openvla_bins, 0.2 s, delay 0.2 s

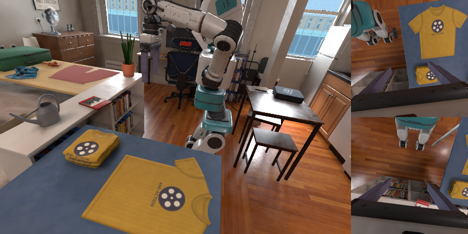R -131 -422 1140, -9 86 51, -22 48 -85, 128. L -110 -188 767, -9 86 51, -22 48 -85, 128. Base. Camera 1442, 9 -86 -51

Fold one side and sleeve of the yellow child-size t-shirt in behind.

128 128 127 128 128 128 255 128 128 128 128 128 128 255 137 128 140
